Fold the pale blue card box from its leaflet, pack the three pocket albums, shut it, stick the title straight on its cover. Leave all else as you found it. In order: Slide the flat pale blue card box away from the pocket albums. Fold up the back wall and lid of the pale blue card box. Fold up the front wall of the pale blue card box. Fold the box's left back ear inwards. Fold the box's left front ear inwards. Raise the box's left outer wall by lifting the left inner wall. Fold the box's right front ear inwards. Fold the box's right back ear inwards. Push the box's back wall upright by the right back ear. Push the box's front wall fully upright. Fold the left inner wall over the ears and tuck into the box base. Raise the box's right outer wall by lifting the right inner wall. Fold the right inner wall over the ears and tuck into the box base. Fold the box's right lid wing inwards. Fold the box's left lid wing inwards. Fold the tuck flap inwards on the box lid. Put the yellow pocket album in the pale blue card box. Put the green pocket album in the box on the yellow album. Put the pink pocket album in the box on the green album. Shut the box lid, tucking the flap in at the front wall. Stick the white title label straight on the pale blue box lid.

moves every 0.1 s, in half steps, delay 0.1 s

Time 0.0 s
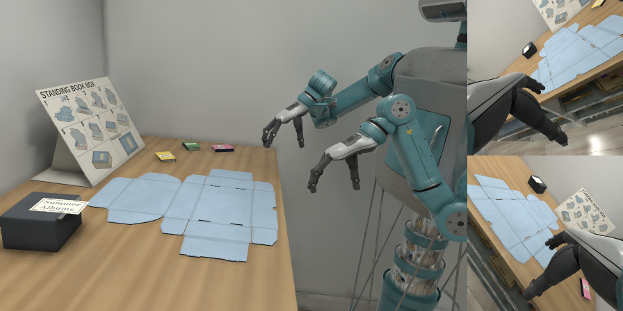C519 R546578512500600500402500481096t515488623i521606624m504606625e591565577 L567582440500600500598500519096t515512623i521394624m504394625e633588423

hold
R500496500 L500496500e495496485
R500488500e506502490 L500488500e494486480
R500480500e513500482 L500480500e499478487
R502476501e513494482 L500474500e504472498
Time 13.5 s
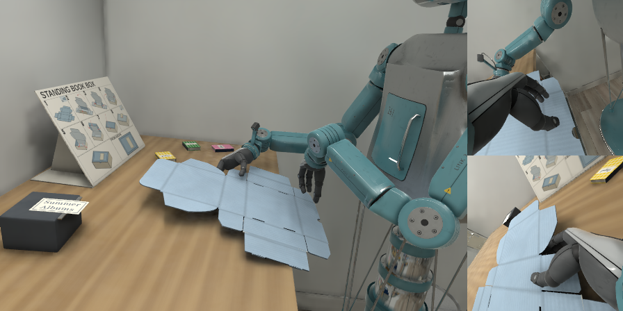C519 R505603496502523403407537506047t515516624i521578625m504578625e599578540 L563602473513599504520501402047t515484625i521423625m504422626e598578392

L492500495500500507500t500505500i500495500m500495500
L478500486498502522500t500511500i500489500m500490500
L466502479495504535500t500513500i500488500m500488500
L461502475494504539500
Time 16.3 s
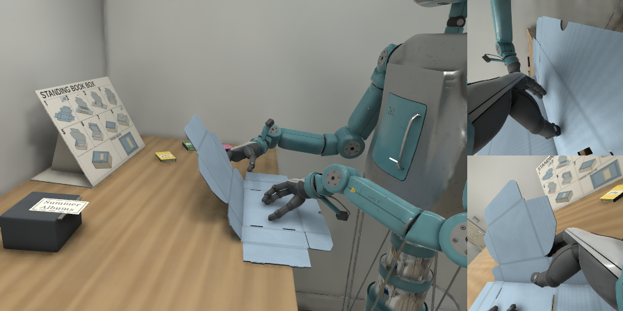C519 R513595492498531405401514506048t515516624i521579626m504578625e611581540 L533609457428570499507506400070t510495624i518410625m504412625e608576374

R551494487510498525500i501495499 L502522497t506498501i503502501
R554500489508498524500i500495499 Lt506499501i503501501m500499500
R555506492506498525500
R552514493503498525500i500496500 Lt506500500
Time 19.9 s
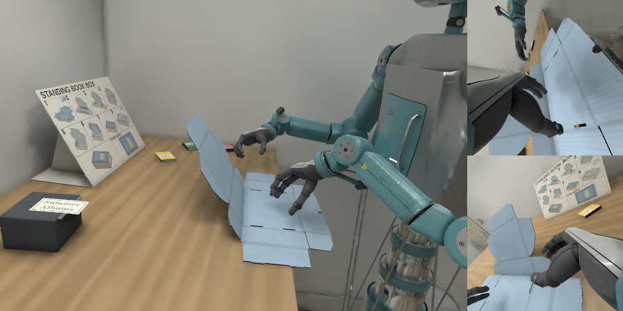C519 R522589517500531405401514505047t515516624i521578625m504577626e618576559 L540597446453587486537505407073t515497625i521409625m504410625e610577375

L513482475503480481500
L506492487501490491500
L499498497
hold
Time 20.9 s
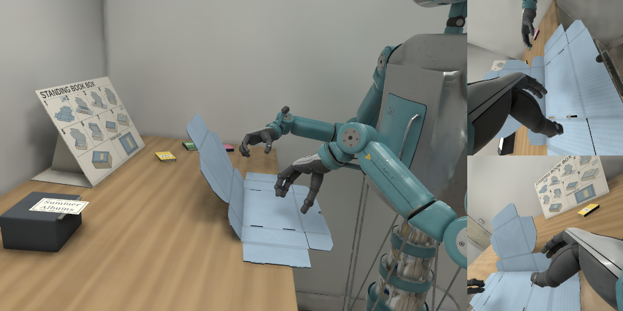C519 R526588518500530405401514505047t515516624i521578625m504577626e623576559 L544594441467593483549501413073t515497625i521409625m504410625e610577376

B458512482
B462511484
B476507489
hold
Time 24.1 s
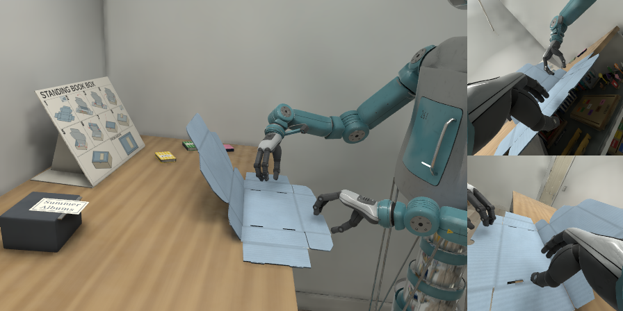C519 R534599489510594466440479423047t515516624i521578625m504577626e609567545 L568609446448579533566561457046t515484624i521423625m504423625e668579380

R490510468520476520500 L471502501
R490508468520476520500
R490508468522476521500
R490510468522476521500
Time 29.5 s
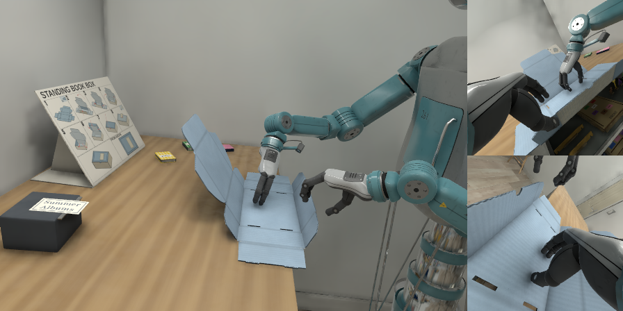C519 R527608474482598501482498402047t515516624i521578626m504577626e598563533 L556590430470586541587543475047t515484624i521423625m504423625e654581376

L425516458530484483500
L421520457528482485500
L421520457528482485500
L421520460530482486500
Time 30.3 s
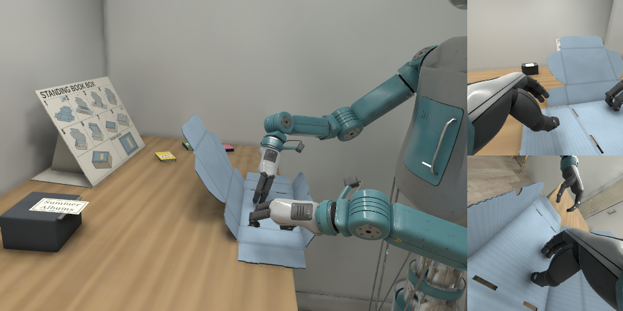C519 R527608474482598502481498402047t515516624i521578625m504577626e598563533 L525596413476569568597522512047t515484624i521423625m504423625e631580375

Ri501501501 L411520480518488490500
L405520492509492494500
L404520503
L405520511
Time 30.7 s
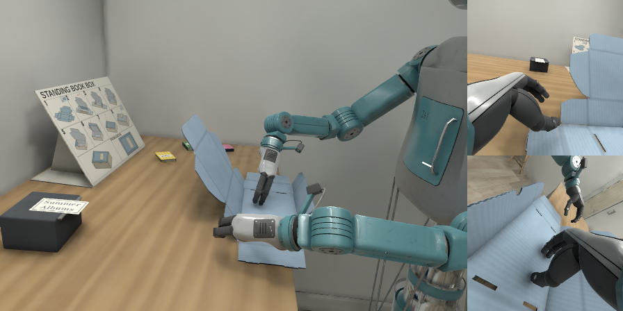C519 R527608474482598501482498402047t515516624i521578626m504577626e598563533 L504600409475560576597512522047t515484624i521423625m504423625e608574380

L424522527498500496500
L446526544498500492500
L470528552497498489500
Rt502499501 L490524550497498489500
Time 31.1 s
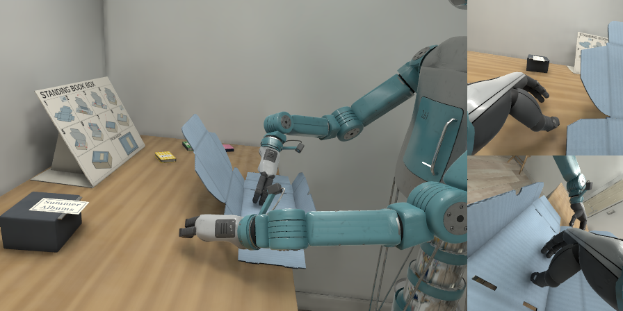C519 R527608474482598501482498402047t515516624i521578626m504577626e598563533 L491604415477560576597510522047t515484624i521423625m504423625e596566386

L518512528
R504524505 L541500502e552538478
Ri500501500 L556490497499500497500e564542462
L556482512499502494500
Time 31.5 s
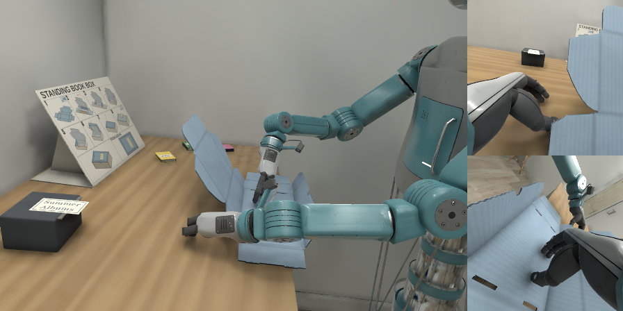C519 R527608474482598501482498402047t515516625i521578626m504577626e598563533 L494606420479562575597505523046t515484624i521423625m504423625e599569387

L552482530500502488500
L544484539500500481500
L530490547499500471500
L515498552498500466500t501501500e472484506
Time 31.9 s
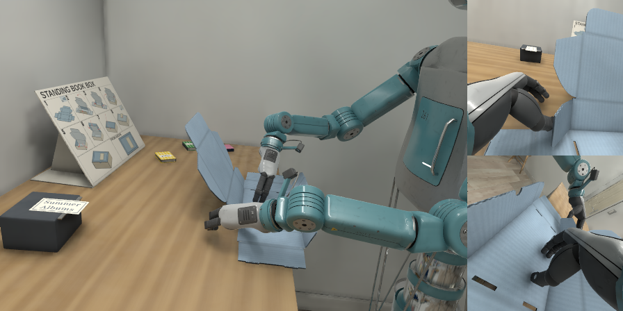C519 R527608474482598502482499402047t515516625i521578625m504577626e598563533 L505602425484565575597498523046t515484624i521423625m504423625e608575385

Rt502499500 L499506554497500463500e450468501
L487512546497500463500e441462508
L488508530499500476500t502501501e458474511
hold
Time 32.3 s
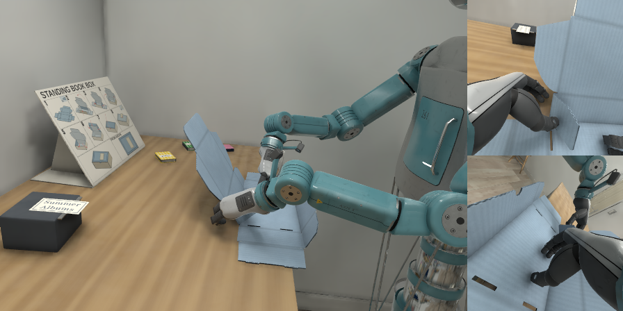C519 R527608474482598502482499402047t515515624i521578625m504577626e598563533 L507603436501568573594473523046t514484624i521423625m504423625e600569386

hold
hold
hold
Ri501502500 L512506507501500503500t501497499i500502500m500503500
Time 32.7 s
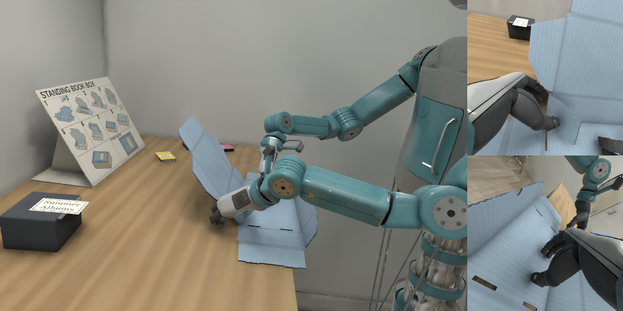C519 R527608474482598502482498402047t515516624i521578625m504577626e598563533 L507603437504568573592470523047t515485625i521423625m504423625e598568387

L525508513500500507500t500494499i500504500m500505500
L523506512500500507500i500504500
L511500509500500507500t499496500i500504500m500505500
L503500507500500507500t500497500i500504500m500505500
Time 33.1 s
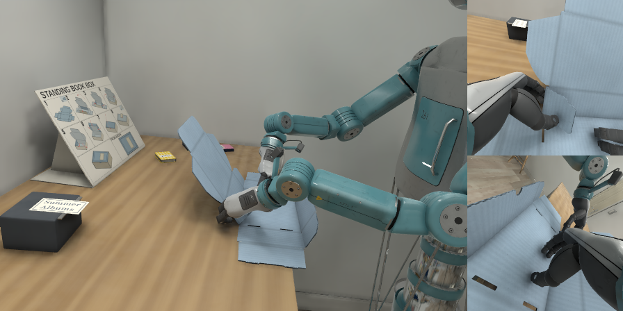C519 R527608474482598502482499402047t515516624i521578625m504577626e598563533 L511604439501568573594473523039t515480624i521426625m504427625e602571386

Ri501501501 L500500507500500507500t500497500i500499500m500502500
L498500506502500508500t501496500m500499500
L497502508502500508500i500498500
Rt502500501 L496502507500500507500t501496500
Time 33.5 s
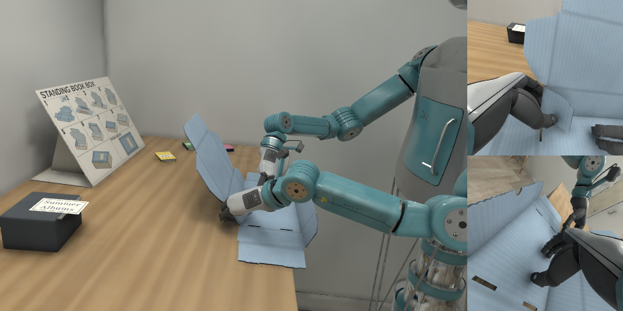C519 R527608474482598502482499402047t515515624i521578625m504577626e598563533 L511603440498568574595479523035t514477624i521426625m504429625e605573386

L494502506500500507500t500496500
L494502506500500507500t500496500
L494504506500500507500t500496500
L494502506t500499500
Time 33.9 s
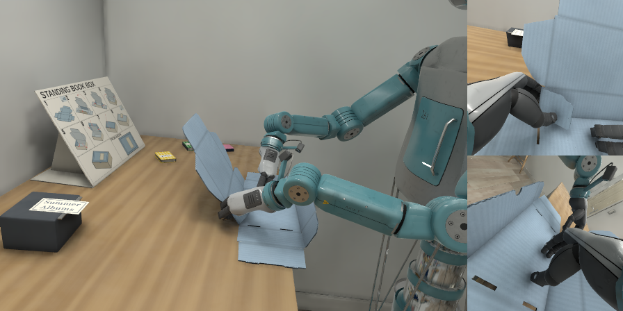C519 R527608474482598502482499402047t515516625i521578626m504577626e598563533 L511604441494567574596484523033t515474624i521425625m504428625e606574387

L493502507t501494498i500504499m500503499e492494495
L491502506e488490490
Rt502500500 L491502504i500504500e488490490
L492500502t500497500
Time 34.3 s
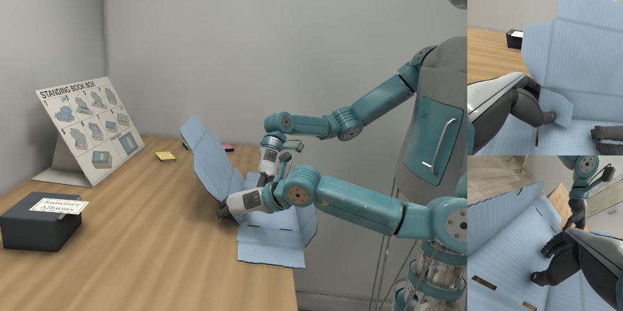C519 R527608474482598502481499402047t515516625i521578626m504577626e598563533 L510604442492567574596485523027t515471623i520427624m504430625e605573386

Li501502500
Li501502500m500501500
Rt501500499 Lt500495499i501503500m500502500
Lt500494499i501504500m500503500
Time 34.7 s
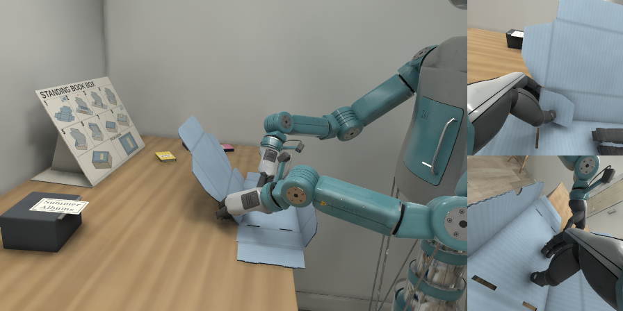C519 R527608474482598502481499402047t515516625i521578626m504577626e598563533 L509604442492566574596485523025t515470624i520429625m504430624e604572385

Lt500493498i501505499
Lt500493498i500506499m500503500
Lt500493498i500506499m500503500
Rt501501501 Lt500493498i500506499m500503499
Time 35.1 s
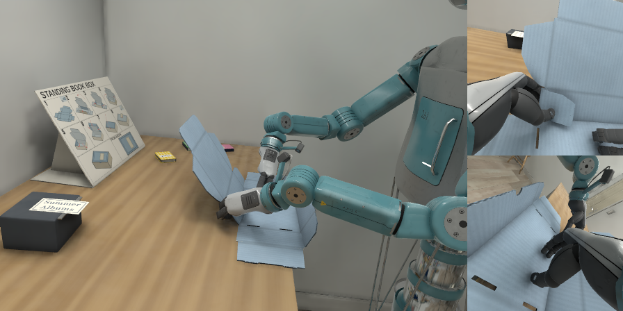C519 R527608474482598501482498402047t515515624i521577625m504577626e598563533 L509604442492566574596485523017t515465623i521432624m504434624e604572385

Lt500493498i500506499m500503499
Lt500493498i500506498m500503499
Lt500493498i500507498
Lt501493498i500507498m500502499
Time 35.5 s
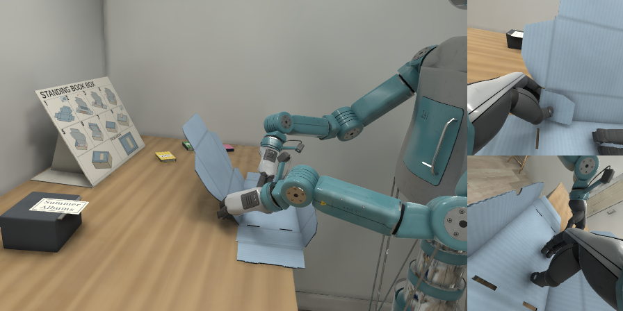C519 R527608474482598502481498402047t515516624i521578625m504577626e598563533 L509604442492566574596485523009t515460621i520435624m504437624e604572385

Rt501501500 L500500504t500497499i500504499m500501500
Ri500502500 L501498506498502496500t500501500i500499500m500499500
L503498507500502493500t500503500i500498500
L500498507500502493500t500504500i500498500m500498500
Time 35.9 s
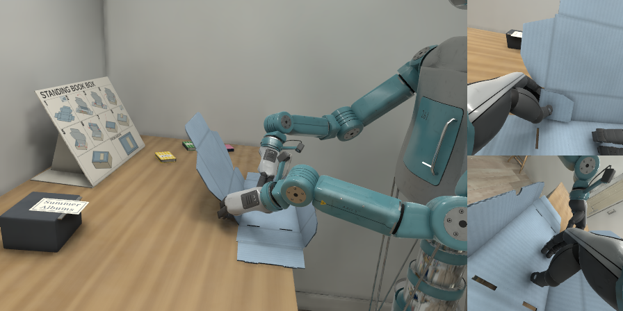C519 R527608474482598502481498402047t515516624i521578625m504577626e598563533 L509604442493567574596484523007t515458621i520435624m504437624e604572385

L498500506498502492500t500504501i500498500m500498500
L500500504498502492500t500504501i500498500m500498500
Ri501501501 L500500500498502492500t500515502i501492501m500492500
L498502492500502493500t501524502i501485501m500486500
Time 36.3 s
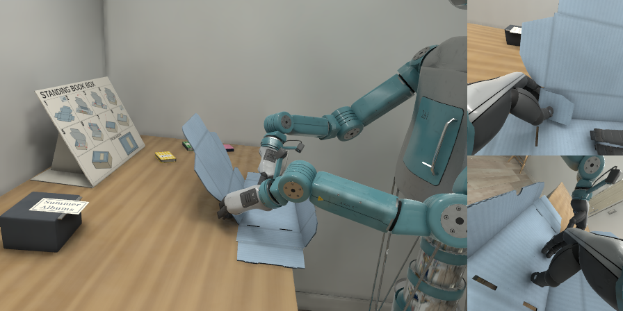C519 R527608474482598502482499402047t515516624i521578625m504577626e598563533 L510604442497568574595480523014t515462621i520432624m504434624e602571386

Rt502501501 L497502482500500493500t501527502i501484501m500486501
L496502469498500492500t501522501i501487500m500494501
L496502462499500490500t500509501i500499500m500500501
Ri502501500 L496502457499500490500t500497500i500505500
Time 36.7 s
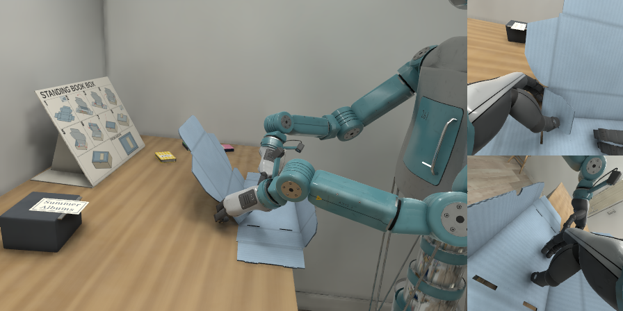C519 R527608474482598502481498402046t515516625i521578626m504577626e598563533 L510604438501568573594475522056t515488624i521415625m504420625e601570384

L501498453497504498500t500493500i500508500
L512488455489510510500t500494500
L525480457483518520500t500497500
Rt501500500 L533476459481522523500
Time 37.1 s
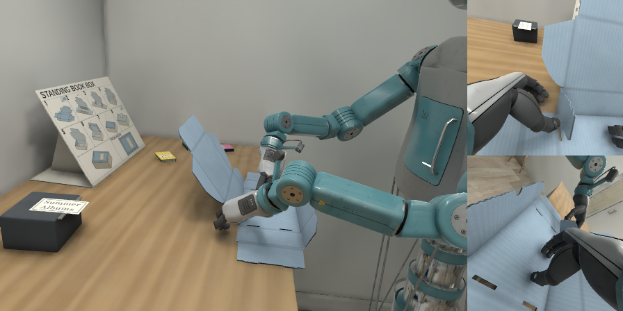C519 R527608474482598502481499402047t515516625i521578625m504577626e598563533 L511602429503570571595475520049t515486624i521421625m504422625e602568378

L534474458481522526500
L534474458481522526500
L538476458481524523500
Rt501500500i501500501 L552478459477524518500
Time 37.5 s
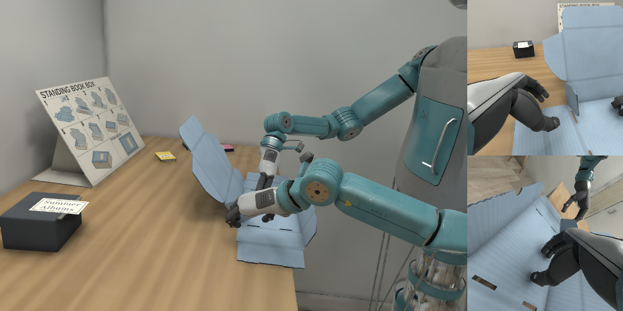C519 R527608474482598502481499402047t515516625i521578625m504577626e598563533 L518597419499580560600496507048t515485624i521422625m504422625e610568366

L569484465475522513500
L584490475473520505500
Rt501501499i501501500 L592496482472518499500
L597500485472518496500
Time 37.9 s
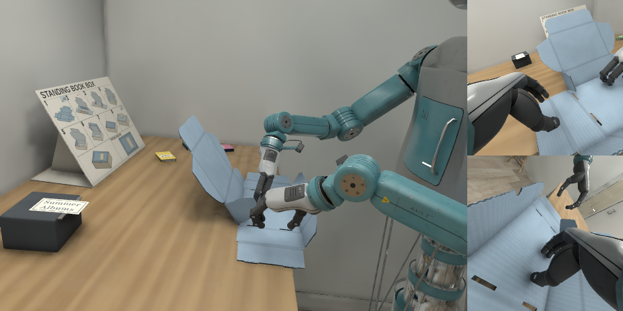C519 R527608474482598502481498402047t515516625i521577626m504577626e598563533 L532594411499590544599506490047t515485624i521422625m504422625e620565353

L597508488475514498500
Rt501501500 L599520494478510505500
L597532500482506514500
L596542506483502523500
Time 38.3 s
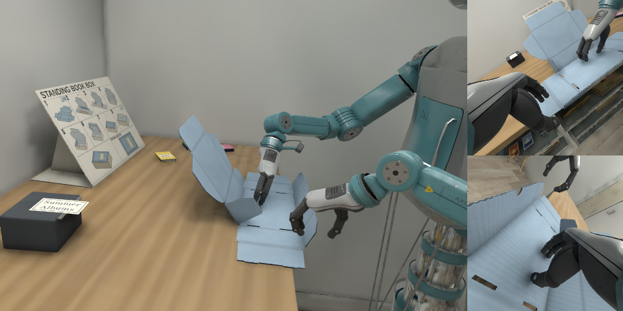C519 R527608474482598501481498402047t515515624i521578625m504577626e598563533 L553595408501596527598505479047t515485624i521422625m504422625e632561344

Rt501501501i500500501 L586546514485500524500
L569546525489498521500
L544540535492498516500
Rt501502501 L511530547495500508500
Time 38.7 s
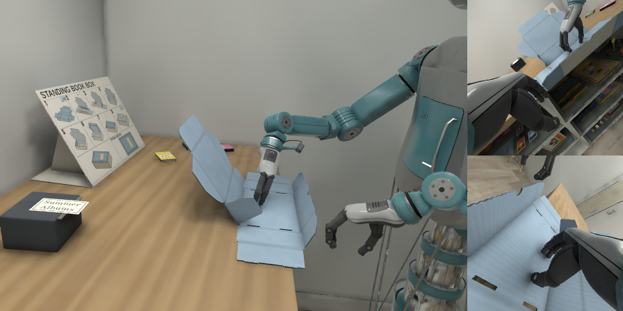C519 R527608474482598501481498402047t515516624i521578626m504577626e598563533 L571604410485597517596519478047t515485624i521422625m504422625e654563346

Ri501501500 L482518543
L462498523499500494500
L454484506499500490500
L448478503499500490500
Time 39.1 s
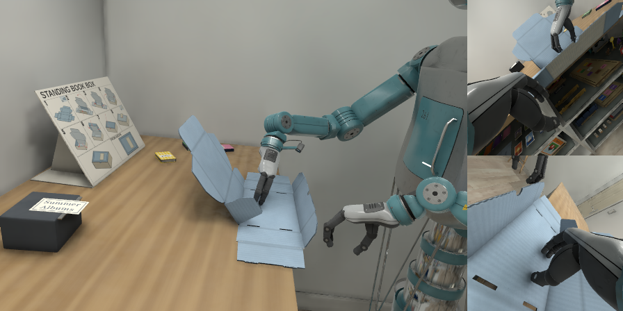C519 R527608474482598502481499402046t515516625i521578626m504577626e598563533 L570608418482597514595521478047t515485624i521422625m504422625e654570355

Rt502501500 L445480508500500493500
L445482515500500493500
Ri502500500 L450482523
L456484532500500500500m500499500
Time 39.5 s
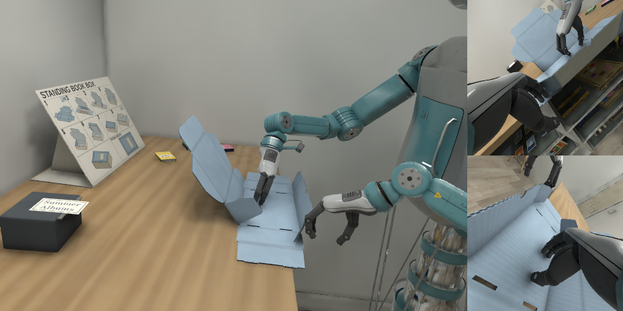C519 R527608474482598502481499402047t515516625i521578625m504577626e598563533 L559603420488598513596515478047t515485624i521422625m504423625e640573358

L464488541501500506500
Rt501501500 L475492548502500508500
L487494551502500508500i500498501
L500498549500500507500e495516535
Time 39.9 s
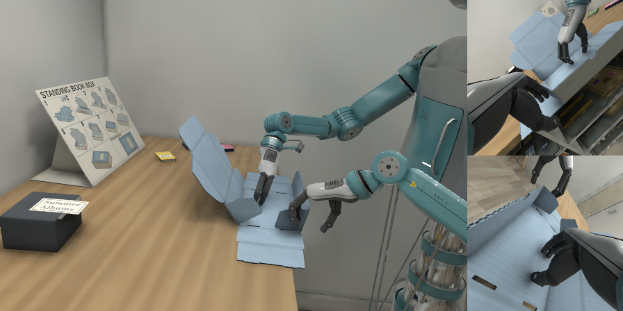C519 R527608474482598502481499402047t515516625i521578625m504577626e598563533 L552600428485598514596517478047t515485624i521423625m504422625e633577366

L507500542500502507500
Ri501500501 L504502524
Rt501501500
hold
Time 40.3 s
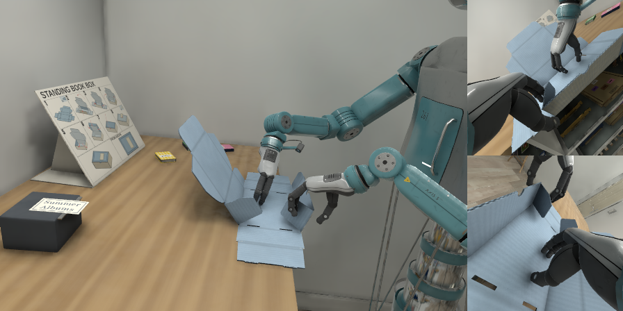C519 R527608474482598502481499402047t515516625i521578625m504577626e598563533 L552600436481597514595522477048t515485624i521422626m504422625e632579372

hold
Rt501501499
L497502501t500499500i501501499m500502500
L491508506t500493500m500507500
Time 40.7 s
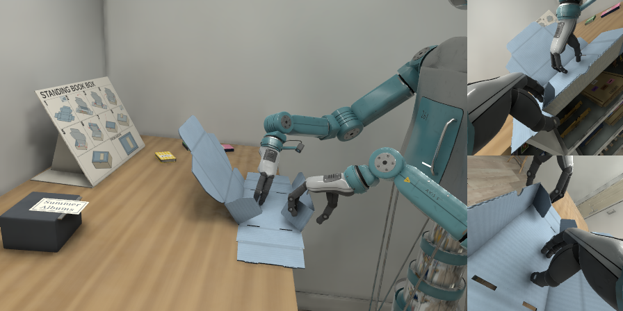C519 R527608474482598501481498402047t515515624i521577626m504577626e598563533 L552600436481597515595522477048t515485624i521422626m504422625e632579372

L484512514499500502500t500488500i500501500m500512500
L483510515500500500500t500492500m500507500
Rt501502501 L488504511500500496500t500496499i500505499m500499499
L493500507500500493500t501486496i500514497m500500498
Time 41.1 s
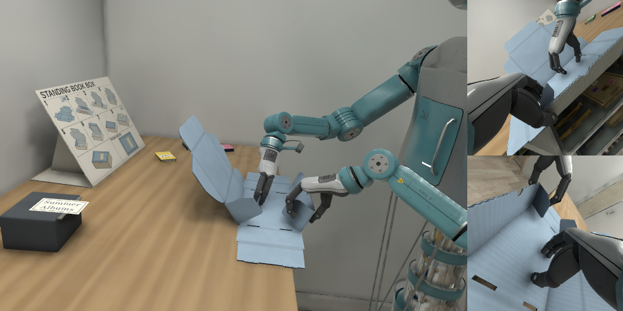C519 R527608474482598501481497402047t515515624i521577626m504577626e598563533 L550602438481597514595522477033t515475624i521423626m504432625e631580374

L494498506500500493500t502477492i500518496m500503497
L496500507500500493500t502483495i500510498m500503499
L497500508500500493500t503485496i500508499m500506500
Ri500501500 L498498506t502488497i499508499m500506500
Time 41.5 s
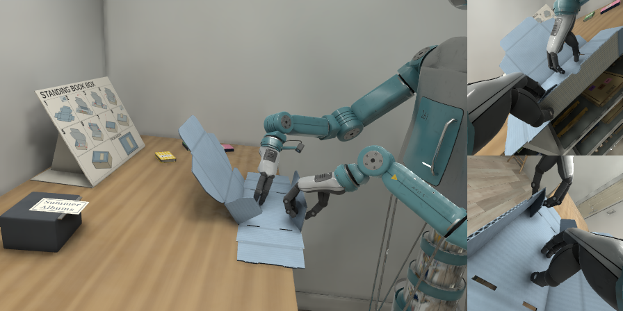C519 R527608474482598502481498402047t515516624i521578626m504577626e598563533 L550602439487598514596516477014t515463620i521437623m504433623e628580376

L498498503499500497500t503485495i499510498m500507499
hold
Ri501500500 Lt502487495i500510497m500507499
Lt502493498i500507498m500503500
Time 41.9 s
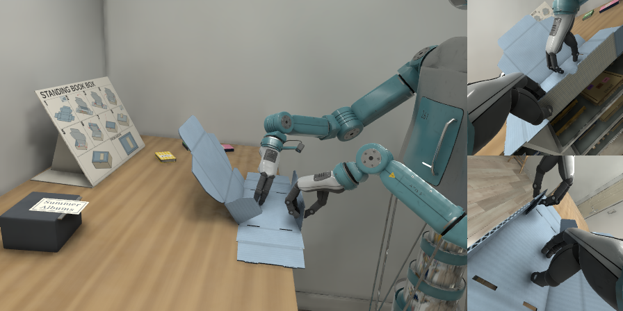C519 R527608474482598502481499402047t515516624i521578625m504577626e598563533 L550602440489598514596514477003t515459620i520440623m504441622e627580377

Lt501497500i500504500m500501501
L494500506501502498500t501498500i500501500m500498501
L491500514500502496500t500499500i500499500m500497500
L491500514499500497500t500500499m500497500
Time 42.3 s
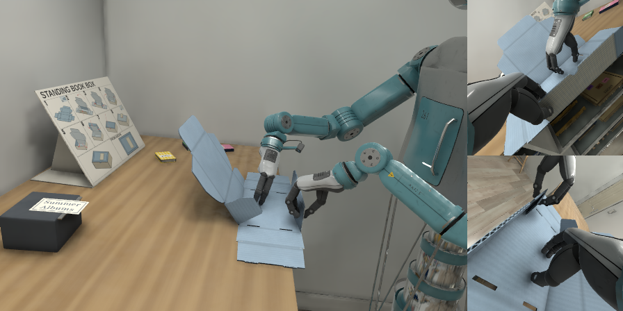C519 R527608474482598502481499402047t515516624i521578625m504577626e598563533 L550602441490599514596513477006t515461622i520440624m504441623e626580378

L495500508501500503500t501500499i500497500m500497500
L496500502500500507500t501500499i500497500m500496500
L498502496500500507500t501502499i500495500m500495500
L496500491500500507500t501515501i500486501m500488501
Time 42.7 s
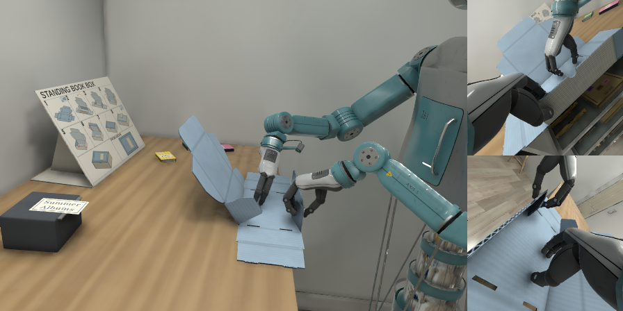C519 R527608474482598502481499402047t515516624i521578625m504577626e598563533 L549601442487598514596516477012t514465622i520437624m504438623e626580378

L496500483500500507500t501521502i500481501m500487502
L497502475500500507500t501522502i501481501m500489502
L495502466500500507500t500512501i501493500
Ri502499501 L495500459502500508500t500502501i501501501
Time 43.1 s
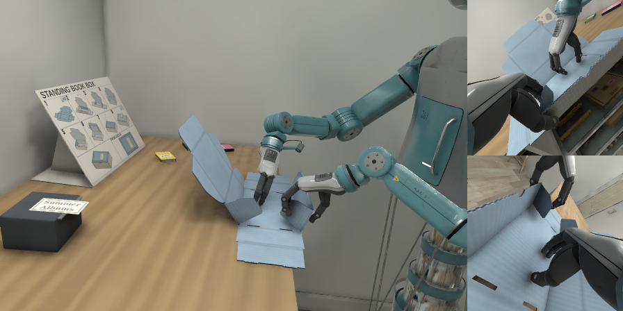C519 R527608474482598502481499402047t515516624i521578625m504577626e598563533 L549601437482597514595521477050t516486624i521417625m504424625e629580375

Rt502500500 L496500455500500507500i500504500m500499500
L506490449497498505500t500497500
L519476448494494506500i500503500
L527468439492492509500
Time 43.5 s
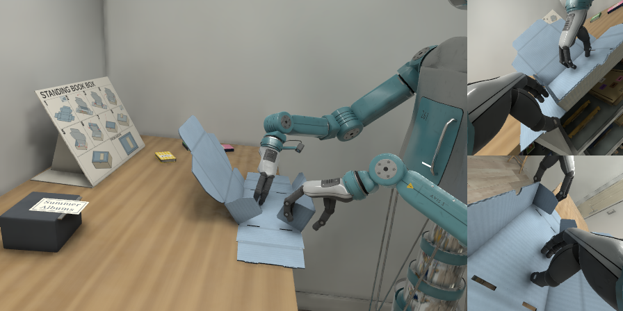C519 R527608474482598501481498402047t516515624i522577626m504577626e598563533 L550598426476596512594526478048t516485624i521421625m504423625e635576365

L527466427491490514500e547472444
L513484428495490523500t499500500
Rt501501501i501500501 L495508437500494533500
L480528449504496538500
